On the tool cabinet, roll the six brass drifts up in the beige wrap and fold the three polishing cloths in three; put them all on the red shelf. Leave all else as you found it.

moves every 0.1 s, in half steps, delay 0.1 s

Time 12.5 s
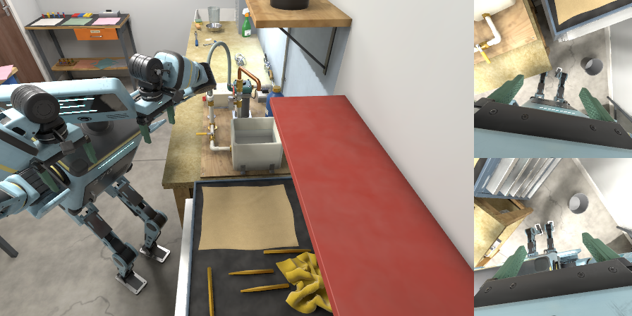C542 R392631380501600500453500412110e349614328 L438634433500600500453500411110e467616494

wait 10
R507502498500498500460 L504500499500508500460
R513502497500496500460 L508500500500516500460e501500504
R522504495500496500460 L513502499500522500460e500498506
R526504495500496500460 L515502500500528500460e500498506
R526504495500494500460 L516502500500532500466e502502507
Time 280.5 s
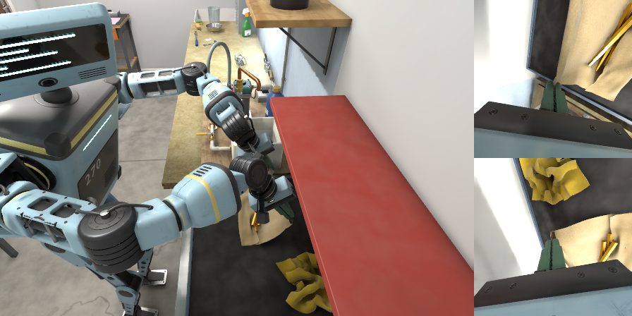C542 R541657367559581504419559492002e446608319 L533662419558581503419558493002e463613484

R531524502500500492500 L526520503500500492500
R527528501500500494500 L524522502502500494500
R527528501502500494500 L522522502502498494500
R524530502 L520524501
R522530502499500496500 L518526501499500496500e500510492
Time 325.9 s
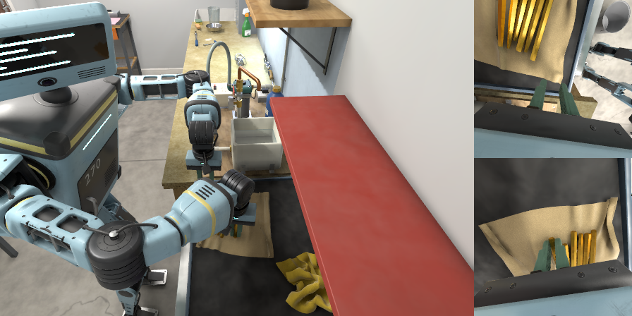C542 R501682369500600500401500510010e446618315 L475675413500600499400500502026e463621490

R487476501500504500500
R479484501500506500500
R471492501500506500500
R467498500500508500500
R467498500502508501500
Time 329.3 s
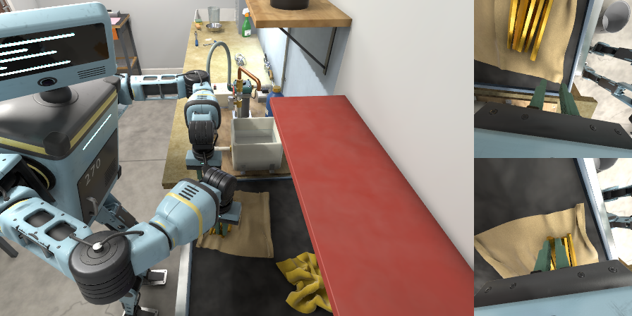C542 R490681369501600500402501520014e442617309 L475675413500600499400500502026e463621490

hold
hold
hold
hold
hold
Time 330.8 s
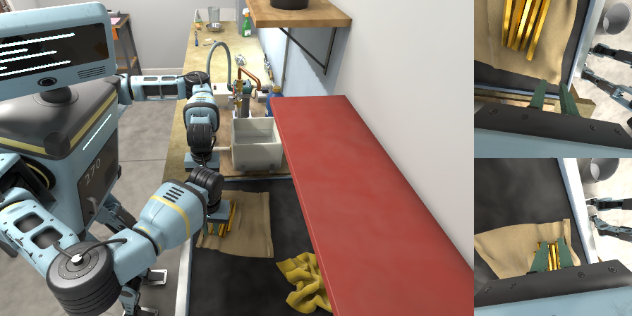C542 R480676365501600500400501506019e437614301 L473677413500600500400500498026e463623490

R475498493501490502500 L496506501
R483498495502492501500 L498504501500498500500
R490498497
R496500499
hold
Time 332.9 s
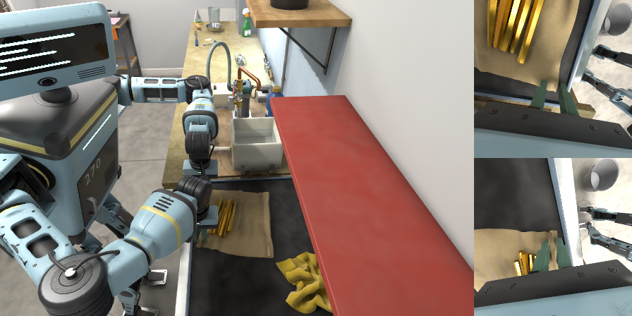C542 R474683364500600500400500494015e435618298 L472684412500600501400500495024e463627489

hold
hold
hold
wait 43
R500496500 L500504500
R502492501 L500506500
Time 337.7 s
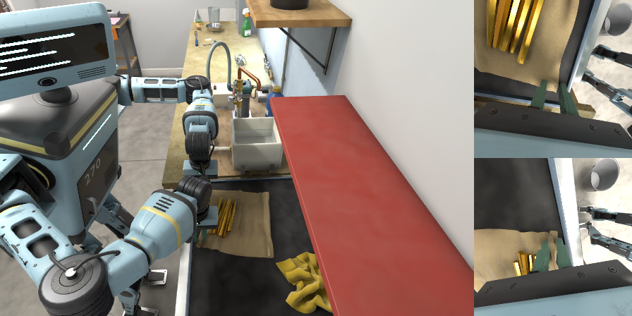C542 R474683364500600500400500494015e435617298 L472684412500600500400500495024e463627489

hold
hold
hold
hold
R500500500500500500494 L496500499500498500490
L492500500
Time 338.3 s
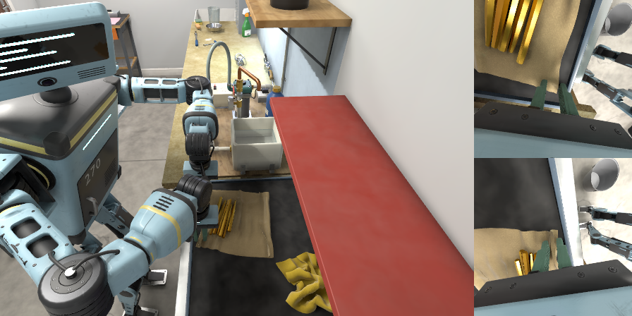C542 R474682364500600500400500494014e435617298 L471685412500600500400500495023e463627489

L494500500500500500490
L498500499500500500497
L500500500500500500493
hold
L500500500500500500510
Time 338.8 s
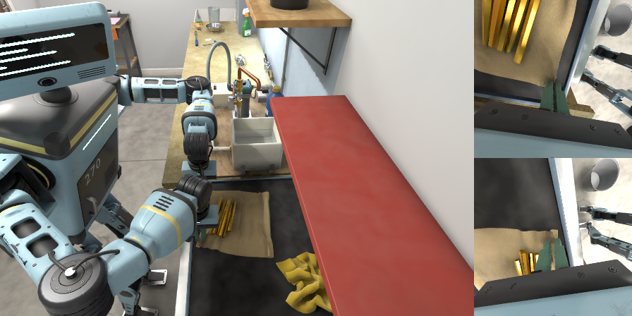C542 R474682364500600500400500494008e435617298 L471685412500600500400500495003e463627489

hold
hold
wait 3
R500500500500500500492 L496500501500500500487
L492500500
L494500500
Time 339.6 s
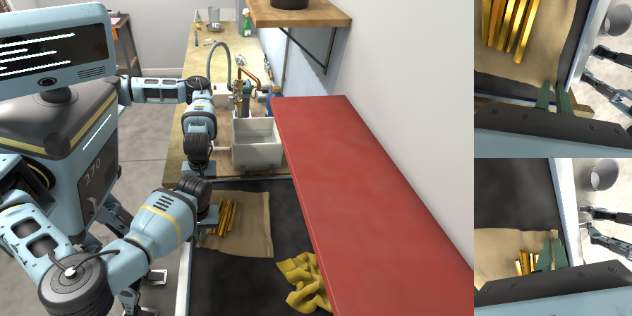C542 R474682364500600500400500494000e435617298 L470685412500600500400500495005e463627489

L496500499
hold
hold
hold
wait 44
R500500500500500500515
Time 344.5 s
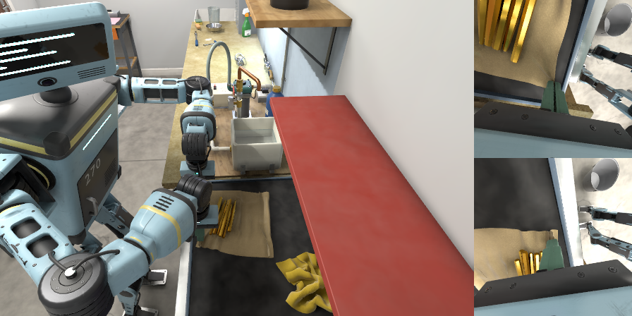C542 R474682364500600500400500494000e435617298 L469685412500600500400500495002e463627489

hold
hold
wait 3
R500502500
R500504500
R500506500
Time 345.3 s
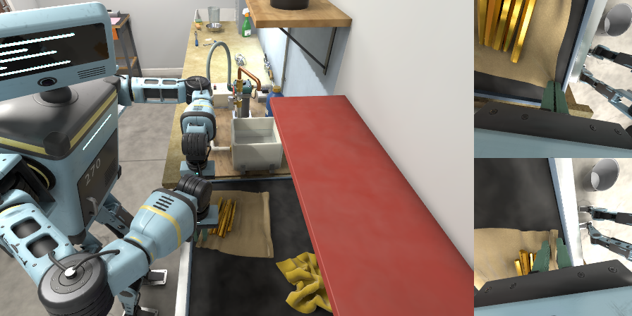C542 R474682364500600500400500494015e435617298 L469685412500600500400500495002e463627489

R500506500
R500506500
hold
R500502500
hold
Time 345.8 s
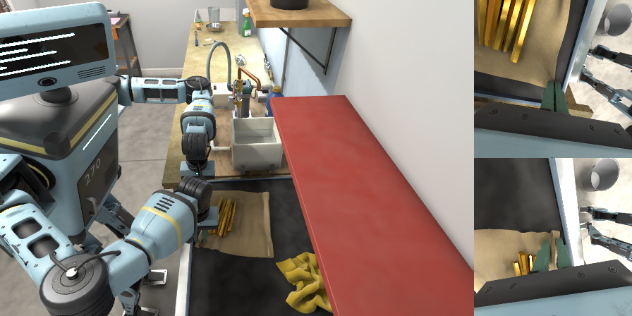C542 R474684364500600500400500494015e435618298 L469685412500600500400500495002e463627489

hold
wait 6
R500500500500500500492
R500500500500500500492
hold
R500500500500500500505
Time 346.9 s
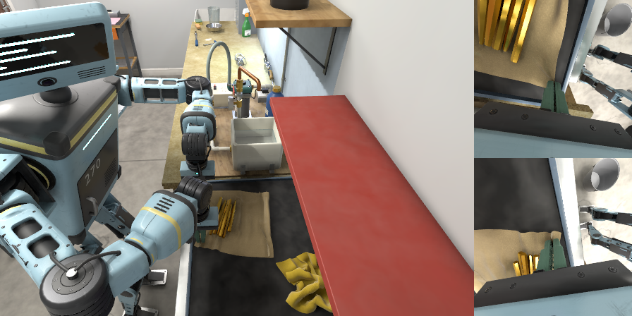C542 R474684364500600500400500494004e435618298 L469685412500600500400500495002e463627489

hold
R500500500500500500497
hold
hold
R498500499500500500507
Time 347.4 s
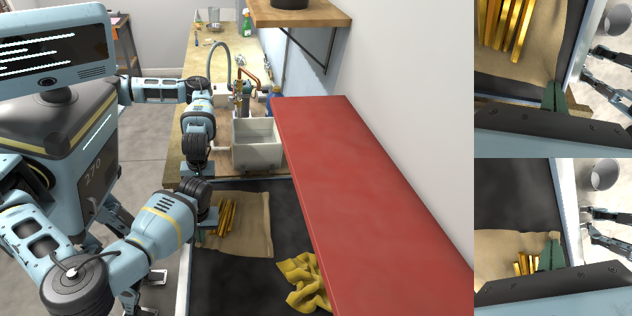C542 R474684364500600500400500494002e435618298 L469685412500600500400500495002e463627489

hold
hold
R500500500500500500497
hold
R502500501500500500506
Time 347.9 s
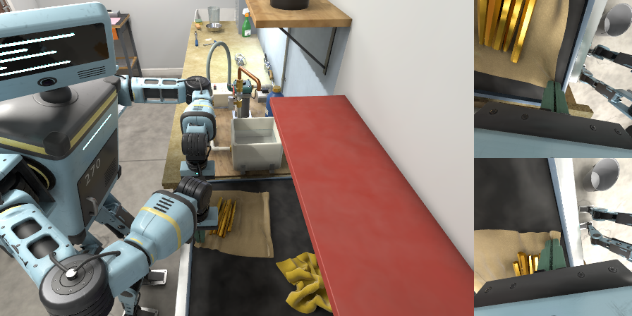C542 R474684364500600500400500494002e435618298 L469685412500600500400500495002e463627489

hold
R500500500
hold
hold
R500500500500500500495
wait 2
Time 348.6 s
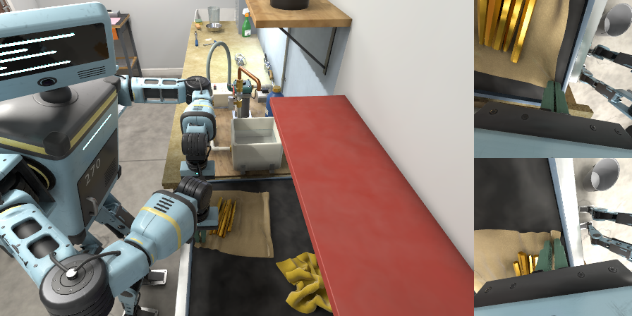C542 R474684364500600500400500494001e435618298 L469685412500600500400500495002e463627489

hold
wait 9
R500496500 L502494501500502500500
R498492499500502500500 L504486501
R498488499500504500500 L508478502500504500500
R498486499500504500500 L510474503
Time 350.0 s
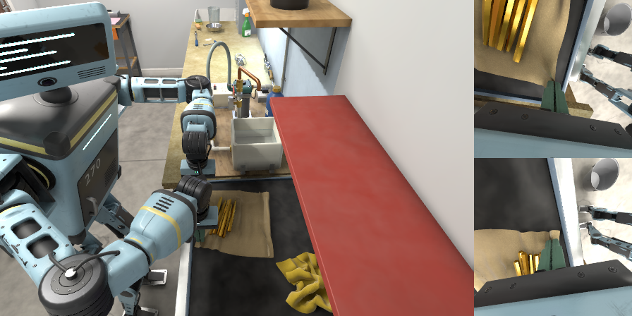C542 R474682364500600500400500496001e435617298 L470682412500600500400500497002e463626489

R500484500500504500500 L512474501498504499500
R502484499500506500500e500484500 L515474500498504499500
R505484497500506500500 L517474498500506500500e501480496
R505484497500506500500 L519476497500506500500
R507482498500506500500 L523478498500506500500
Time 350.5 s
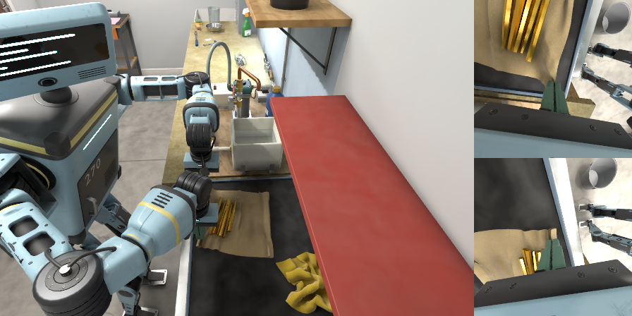C542 R475677363500600500400500501001e434614298 L474675412500600499400500501002e463621489

R509486498500506500500 L525484498500506500500
R513486499500506500500 L525482498500506500500
R515488498500506500500 L527484499500506500500
R515490498500506500500 L530488498501506498500
R515492498498506499500 L528490495501506498500
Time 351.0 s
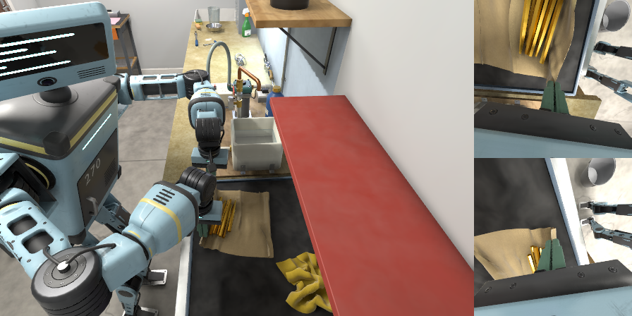C542 R478674363500600500400500507001e435613299 L482671412500600500400500507002e463620487

R515492498498506499500 L526490496500506500500
R513494497500504500500 L521492497500504500500
R511496497 L517494498500504500500
R507498498500502500500 L513496499
R504498501
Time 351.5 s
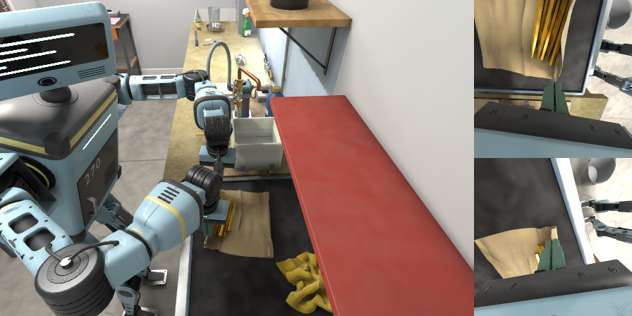C542 R481673362500600500400500510001e436612300 L487668411500600500401500511002e464619485

hold
hold
hold
hold
hold
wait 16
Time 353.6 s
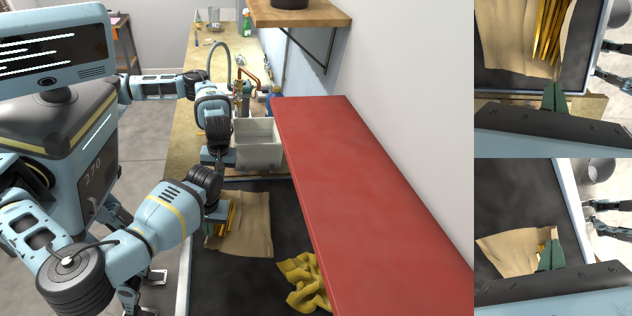C542 R481672362500600500401500510001e436612300 L487668411500600500401500511002e464619485

hold
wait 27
R502498499 L502498499
R507496498 L506496500
R509494498 L509496498
R511494499 L511494499
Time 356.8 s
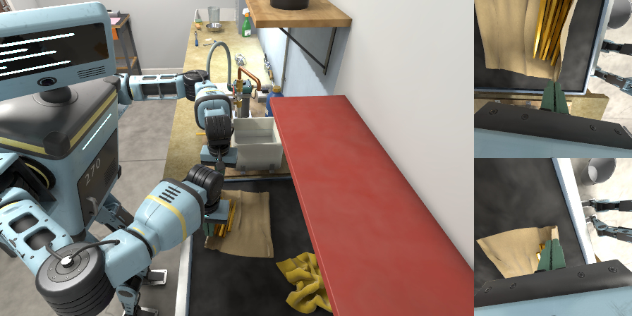C542 R482672362500600500401500510001e436612300 L488668411500600500401500511002e464618484

R513494499 L511494499
R513492497 L513492499
R511492497 L513492499
R511492497501502498500 L513492499
R511494499 L511494499
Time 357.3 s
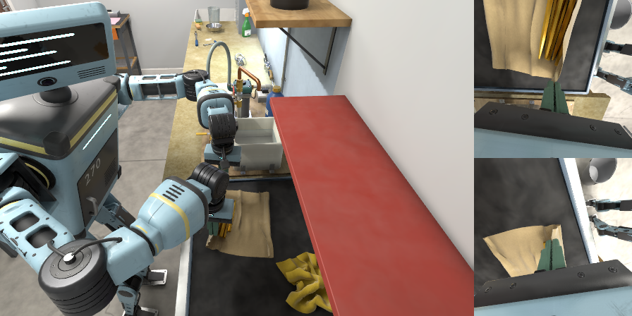C542 R485670362500600500401500510001e437611301 L491666411500600500401500511002e464618482

R511494499 L509496498
R506496500 L507496498
R504496499 L506496500
R502498499
L500500500502500501500
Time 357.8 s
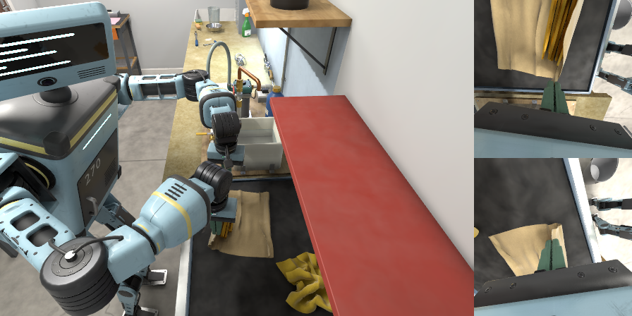C542 R487669361500600500401500511001e437611302 L493665410500600500401500511002e464617482

hold
hold
hold
hold
hold
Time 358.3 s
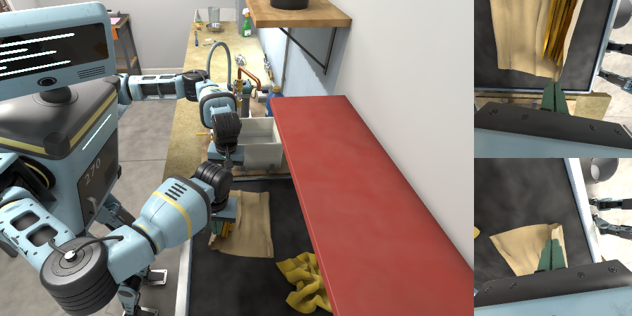C542 R487669361500600500401500511001e437611302 L493665410500600500401500511002e464617481

hold
hold
hold
hold
hold
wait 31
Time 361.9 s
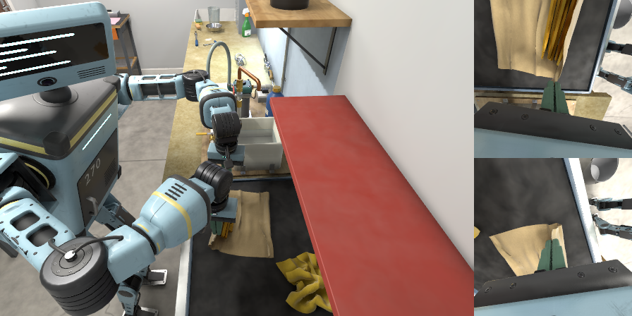C542 R487669361500600500401500511001e437611302 L493665410500600500401500511002e464617481

hold
hold
hold
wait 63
R502498501 L502498501
R504496499 L504496499
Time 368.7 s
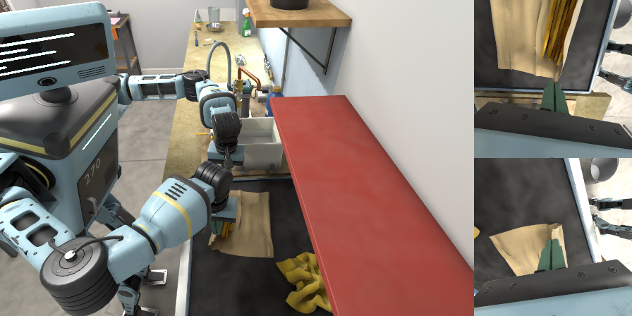C542 R487669361500600500401500511001e437611302 L493665410500600500401500511002e464617481

R506494500 L506494500
R506492500502500501500 L506494500
R506492500 L506494500498500499500
R506492500499500502500 L507494498
R506492500 L506494500
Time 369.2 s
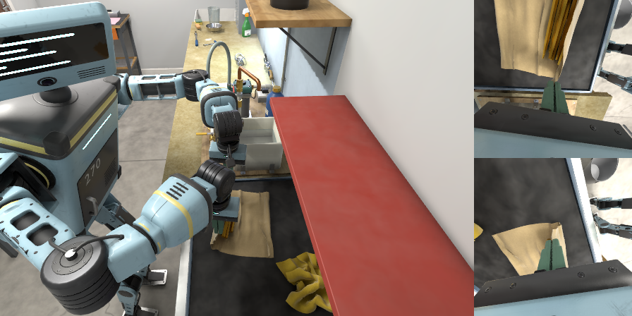C542 R489667361500600501401500511001e438610303 L495664410500600500401500511002e464616480

R506494500 L506494500
R504496499 L504496499
R502496499 L502498499
hold
hold
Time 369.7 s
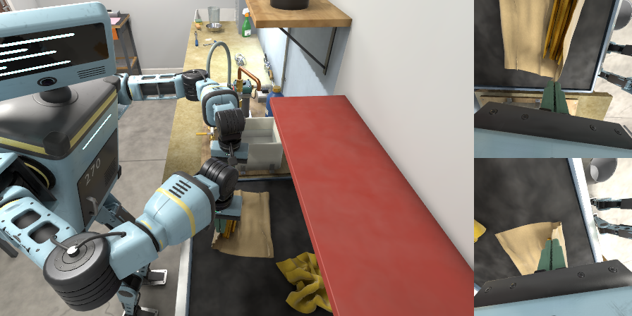C542 R490666361499600500401499511001e438610304 L496663410500600500401500511002e464616480

hold
hold
hold
hold
hold
hold
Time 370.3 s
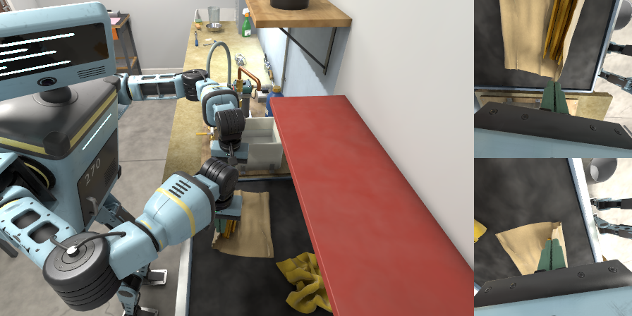C542 R490666361499600500401499511001e438610304 L496663410500600500401500511002e464616480

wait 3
R504504501 L504504499
R508506500 L510508501
R511510499 L515514500
R513512499501498498500 L519516499
R513514499 L521518499
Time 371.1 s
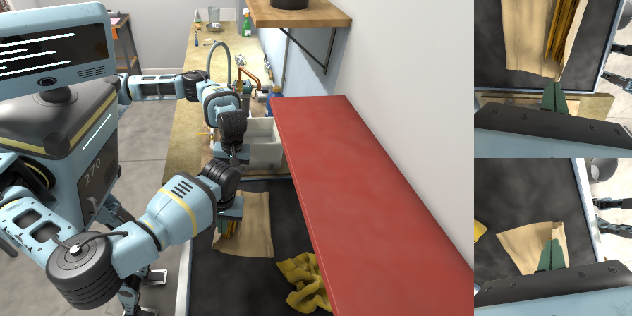C542 R492667361500600500401499511001e439611305 L498665410500600500401500511002e464617478

R513516499 L521518499e501500490
R515516500499502502500 L519520499
R515516500499502504500 L519520499499500502500
R515518500498502506500 L516522500500502506500
R513520499500502508500 L515522500499502510500
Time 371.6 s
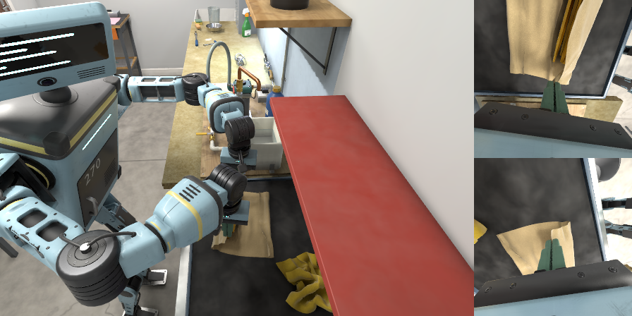C542 R496671361498600500401498511001e441613308 L504670410498600500401498511002e464619475

R510522501499502510500 L513524499499502510500
R508522500499502510500 L511524499499502510500
R506522500499500510500 L506526500499500510500
R504522499499500510500 L504526499500500508500
R502520501498500508500 L502524499500500508500
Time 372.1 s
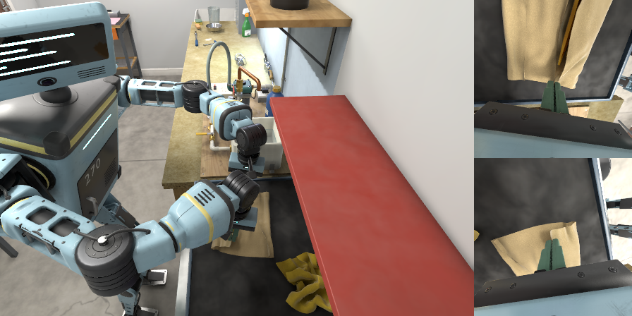C542 R498677361488599500401488512001e445617313 L506677410488599499401489512002e464624469

R502516501498500506500 L502522501500500506500
R500514500498500506500 L500516500499500504500
R501510498 L502510501499500504500
R501504498499500502500
hold
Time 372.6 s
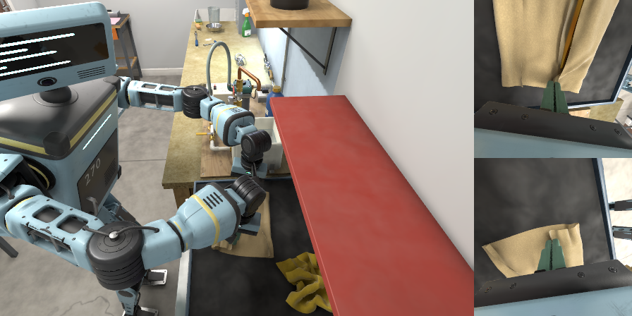C542 R499681361483599498402484512001e446619316 L507681410483599499402484512002e463626466

R500500500
hold
hold
hold
hold
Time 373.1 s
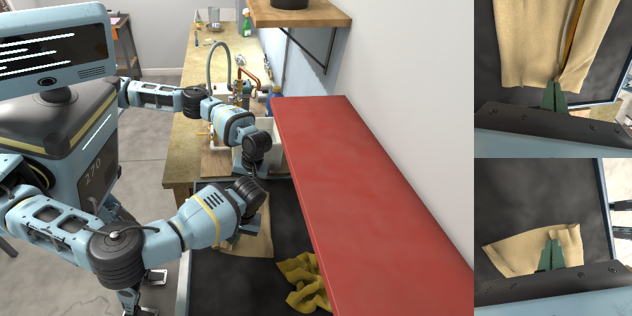C542 R499681361483599498402483512001e446619316 L507681410483599499402484512002e463626466

hold
hold
hold
hold
hold
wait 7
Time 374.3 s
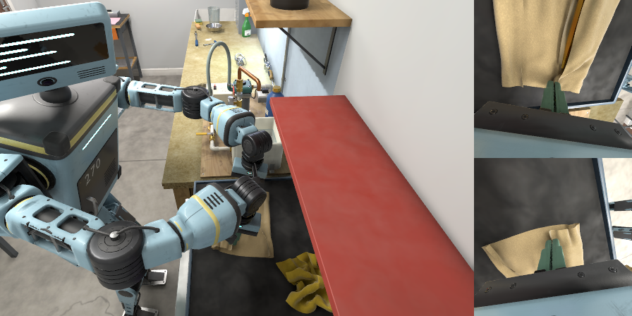C542 R499681361483599498402483512001e446619316 L507681410483599499402484512002e463626467

hold
hold
R504500501 L500502500
R506502500501500498500 L502502499
R508502500 L506504500501500498500
R508502500501500498500 L506504500
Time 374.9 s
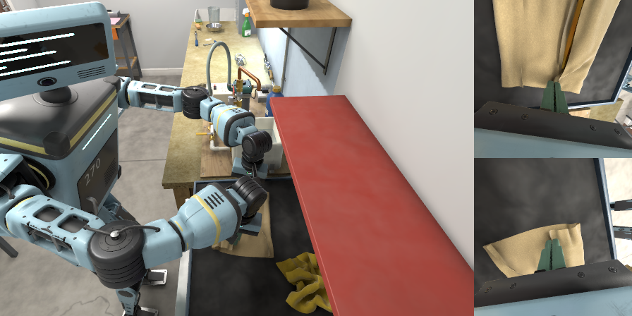C542 R499681361484599499402484512001e446619316 L507682410483599499402484512002e463626466

R510502501501500496500 L507504498501500498500
R510502501 L507502498501500496500
R506500500501500498500 L506502500
R504500499
hold
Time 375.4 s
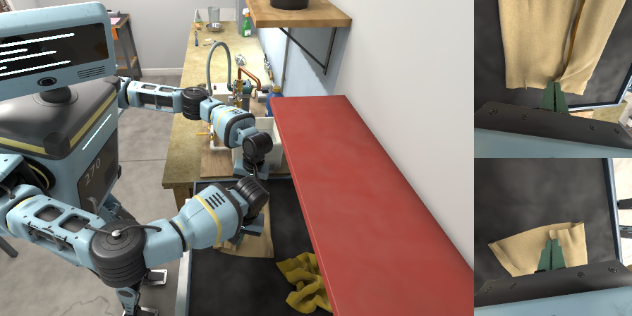C542 R501682361486599499402486512001e446620317 L509682409486599499402486512002e463626465

hold
hold
hold
R500502500500500500526 L502500501500500500517
hold
R500500500
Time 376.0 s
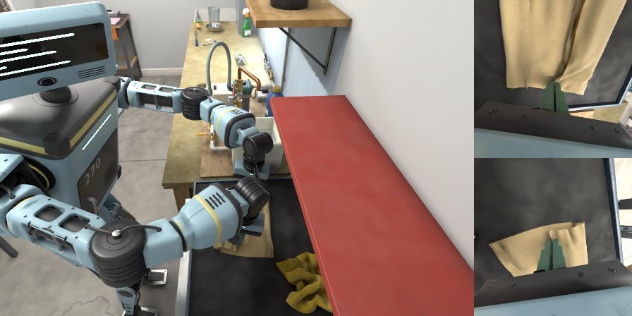C542 R502682361486599499402486512017e446620317 L509682410486599499402486512010e463626465

hold
hold
hold
R506500500501500496500 L502500499499500498500
R515498500500498492500 L506500500500500494500
R523496498501496488500 L510500501501498490500
